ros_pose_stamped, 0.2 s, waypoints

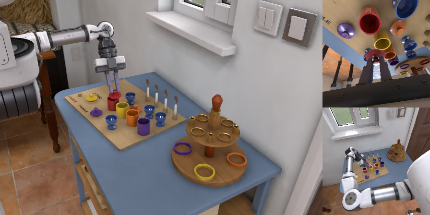R 646 207 128, -16 -47 -87, 94 -33 0, 16. Base. Camera 96 -630 644, 59 62 -51, 73 -68 3
pose: {position: {x: 0.6464, y: 0.2069, z: 0.1278}, orientation: {x: 0.789, y: 0.558, z: -0.209, w: 0.150}}
gripper: {position: 0.0160}
base: {forward: 0.0000, left: 0.0000, turn_left: 0.000}

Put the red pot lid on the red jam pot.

pose: {position: {x: 0.6651, y: 0.2471, z: 0.1208}, orientation: {x: 0.769, y: 0.585, z: -0.204, w: 0.157}}
gripper: {position: 0.0084}
base: {forward: -0.0001, left: 0.0002, turn_left: 0.000}
